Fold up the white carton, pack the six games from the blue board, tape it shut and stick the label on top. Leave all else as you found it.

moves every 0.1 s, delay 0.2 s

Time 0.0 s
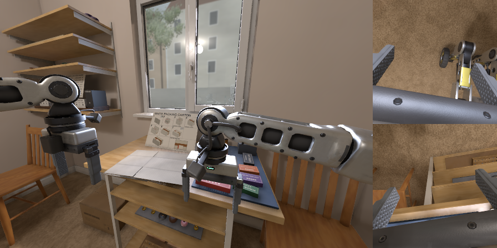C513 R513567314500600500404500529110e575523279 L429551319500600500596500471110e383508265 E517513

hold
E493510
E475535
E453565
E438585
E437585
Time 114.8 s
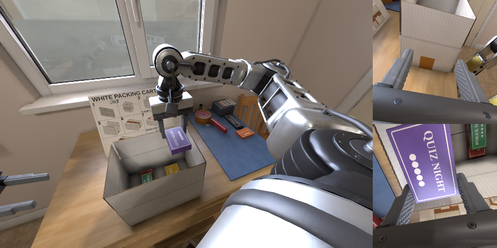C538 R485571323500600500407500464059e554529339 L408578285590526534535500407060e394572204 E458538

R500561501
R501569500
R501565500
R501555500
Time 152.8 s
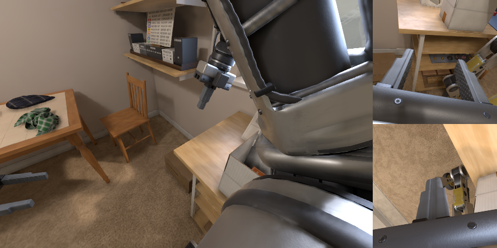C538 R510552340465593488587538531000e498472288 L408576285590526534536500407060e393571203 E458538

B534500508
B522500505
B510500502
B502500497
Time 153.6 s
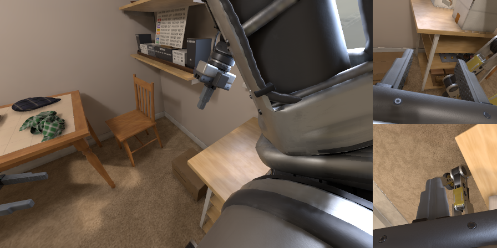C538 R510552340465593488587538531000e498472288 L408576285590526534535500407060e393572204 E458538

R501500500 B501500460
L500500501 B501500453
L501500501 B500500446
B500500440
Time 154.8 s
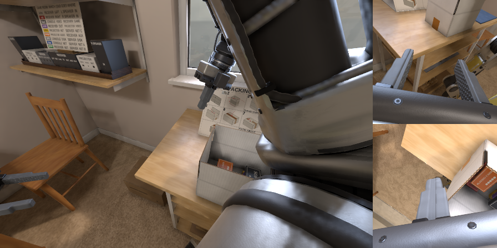C538 R510552340464593488587538531000e496472288 L408576285590526534535500406060e394572200 E458538

B500500419
B500500421
B500500423
B500500426
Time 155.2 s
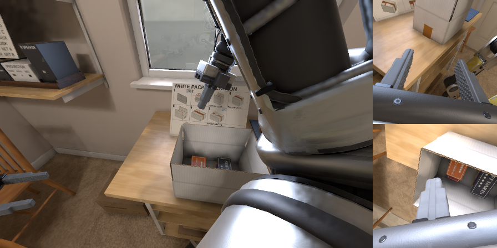C538 R510552340464593488587538531000e498472288 L408576285590526534535500406060e393572204 E458538

B500500430
B500500434
B500500440
B500500446
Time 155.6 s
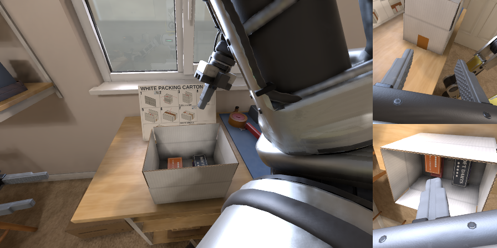C538 R510552340464593488587538531000e498472288 L408576285590526534535500406060e393572204 E458538

B500500452
B500500458
R499500500 B500500466
B500500474
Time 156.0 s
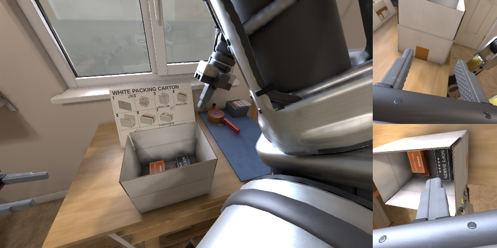C538 R510552340464593488587538531000e497472288 L408576285590526534535500406060e394572202 E458538

L499500499 B500500482
B500500489
R499500500
hold
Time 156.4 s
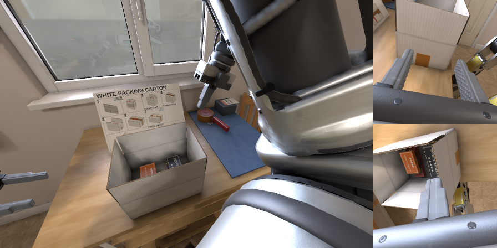C538 R510552340464593488587538531000e498472288 L408576285590526534535500406060e393572204 E458538

hold
hold
hold
R508498495495503495500 L504497502498498501506
R517497489490506490500 L508495503497497501511
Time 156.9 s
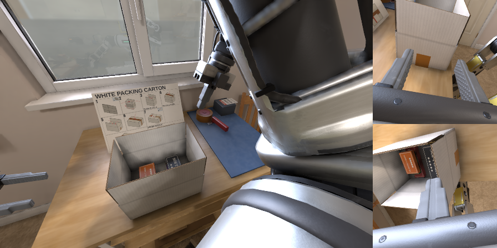C538 R510552340464593488587538531000e498472288 L408576285590526534536500407060e393572204 E458538

R523496485488507487500 L510494504497497501500
R527495483486508485500 L510494504497496502506
R530494480483510482500 L510493504496496502500
R532493478482511481500 L510493504496496502506
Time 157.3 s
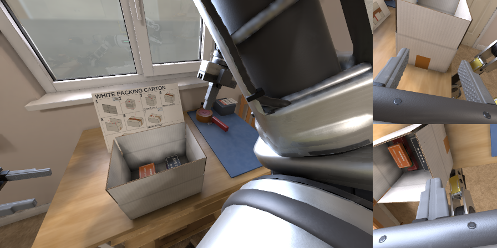C538 R518551335477595476595527518000e495475290 L412574286588529537539497408077e393572201 E458538

R534492477481511480500 L511493505496496502500
R536491476479511478500 L512492505495495502506
R535489476478512477500e497516521 L513492506494494502500
R534488476478513477500e499517523 L514492506495494502505
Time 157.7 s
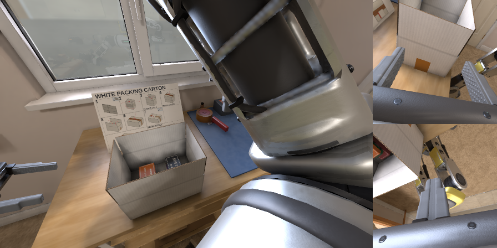C538 R534547323501586449600496495000e491481296 L417571289584536541547492412089e392571200 E458538

R532487476477513477500e499521526 L514492505495495503500
R529486478477513476500e499524527 L513492505494495503506
R525485480477513476500 L512494505494494502500
R522484482478512477500 L512496505495494502506
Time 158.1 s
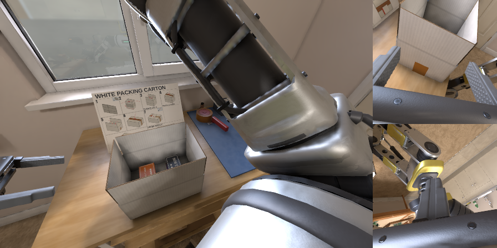C538 R548541313514560422589458484000e491490306 L423567291579543545554486417100e391569200 E458538

R517484485478511477500 L512496504494494503500
R512483487479510477500 L511496504494494503504
R509480490479508476500e502528517 L511497504494494503500
R508477491479507475500 L510498504494494503500
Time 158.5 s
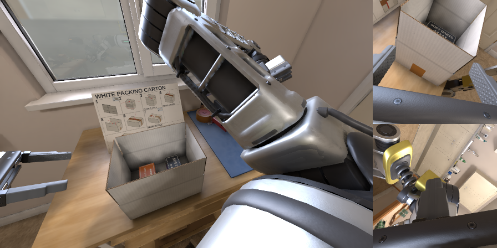C538 R555535307514530406569429488000e491503317 L428566293573549547562482423110e390567201 E458538

R507474492479506475500 L509499503494494502500
R506472492479506475500 L508500503494494502500
R505471493479506474500e507528513 L508501503494494503500
R504470495478506474500e510536514 L508501503494494503500
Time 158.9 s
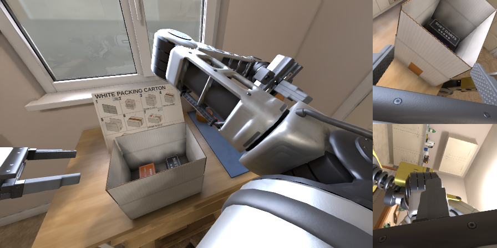C538 R559522302507490401532406512000e493516323 L432565294566557549570477433110e389565203 E458538

R503471496478506474500e511553514 L508501502494494503500
R502473497478506474500e519568512 L508501502494493503500e497491506
R500475498478506474500e527564510 L508501502493493503500
R499479499478506474500 L507500501493493503500
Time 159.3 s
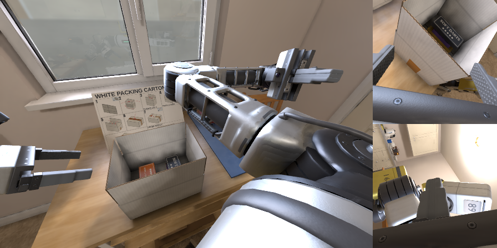C538 R560509300487459410497409541000e499537329 L436566296558565550578475442110e388561205 E458538

R498485500478506474500 L507501501493493503500
R497489502478506474500 L507501501493493503500
R495494504478507474500e542541499 L507501501493493503500
R492499507478507475500e545543493 L506501501493493503500
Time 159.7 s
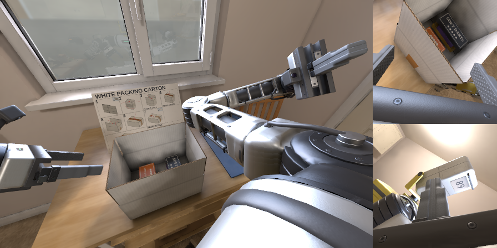C538 R559503300463444426472431567000e514557332 L439566296550572548584473452110e388558210 E458538

R488502510478507475500e546544485 L506501501493493504500
R484504513478507475500e548541480 L506501501492493504500
R480506516478508475500e549537475 L506501500492493503500
R477508519478508474500e546528475 L506501500493493503500
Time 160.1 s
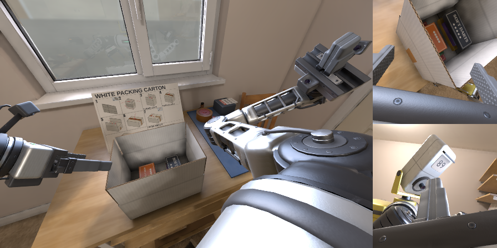C538 R554502305430445455461476589000e534575326 L442566297540580544590473467110e388554216 E458538

R476509521478507474500e547520474 L506501500493493504500
R475511521478507475500e543512477 L507501500492492504500
R475512521478508475500e543506479 L506501500492492503500
R475513521478508475500e545500480 L505501500492492503500
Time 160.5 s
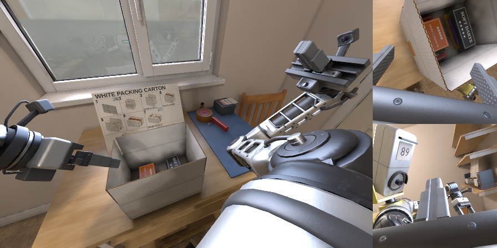C538 R543507314408466479471522593000e554585315 L445567297531587539595475481110e390550222 E458538

R476514520479507475500e541493485 L506501500492493504500
R478516519480507476500 L506500500493493504500
R480519517482508475500 L506501500493492503500
R482522514484508474500 L506501499492492503500
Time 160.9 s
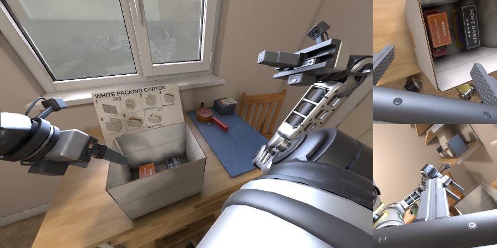C538 R534512322400495494492554584000e572582309 L447567297523592532597478493110e392546229 E458538

R483529514486507473500e531478495 L506500499492492504500
R484535514487506474500e530478491 L506500499492493504500
R484541513488506474500e523480493 L506500500492493503500
R484545512488506474500e517481498 L506501500493492503500e508486513
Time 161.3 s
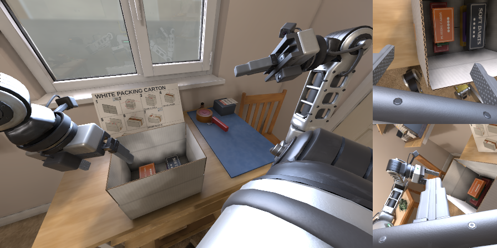C538 R525525329408539502530569566000e585572306 L450568296513597522598484509110e396542236 E458538

R484548512488506474500 L507501499493492504500e506478511
R485549512488506475500 L507500499492493503500e507477511
R486549512488506475500 L506500500492493503500e508478511
R486549512488506475500 L506500500493492503500e510485510
